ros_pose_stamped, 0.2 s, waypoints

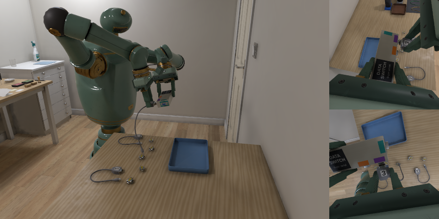R 413 -296 236, 20 7 -98, 17 -98 -4, 30. L 458 -208 248, 27 -55 -79, -96 -16 -21, 52. Camera 787 -1128 559, -32 87 -36, 94 34 -1
right_pose: {position: {x: 0.4125, y: -0.2958, z: 0.2355}, orientation: {x: -0.991, y: -0.083, z: -0.104, w: 0.029}}
right_gripper: {position: 0.0300}
left_pose: {position: {x: 0.4579, y: -0.2080, z: 0.2480}, orientation: {x: 0.701, y: -0.635, z: 0.302, w: 0.121}}
left_gripper: {position: 0.0518}

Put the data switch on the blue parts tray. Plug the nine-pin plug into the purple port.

right_pose: {position: {x: 0.4123, y: -0.2956, z: 0.2354}, orientation: {x: -0.991, y: -0.083, z: -0.104, w: 0.028}}
right_gripper: {position: 0.0000}
left_pose: {position: {x: 0.4577, y: -0.2080, z: 0.2486}, orientation: {x: 0.701, y: -0.634, z: 0.303, w: 0.122}}
left_gripper: {position: 0.0417}
